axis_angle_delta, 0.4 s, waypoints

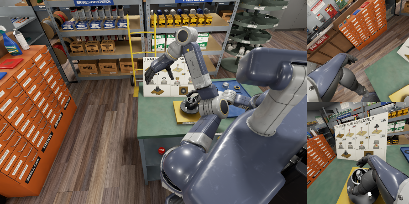R 466 -223 126, 41 65 -64, 86 -52 2, 75, tips 15 2 124, 24 91 126, 6 92 126, -10 40 65, -22 40 58. L 484 5 375, 2 -10 -99, -56 -82 8, 96, tips 15 12 123, 21 -106 124, 4 -106 125, -13 -107 122, -28 -104 102. Base. Camera -29 371 813, 61 -39 -69, -55 -84 -2

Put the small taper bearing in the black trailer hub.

right position: -0.2 -4.6 5.6; rotation: -0.07 0.33 -0.94 9.2; gripper: 6.7; thumb: 0.0 0.5 0.0; index: 0.0 -0.5 0.0; middle: 0.0 -0.5 0.0; ring: -0.1 0.1 0.2; little: 0.1 0.0 0.1
left position: 0.0 0.0 0.0; rotation: -0.77 -0.64 -0.06 0.1
base: 0.0 0.0 0.0
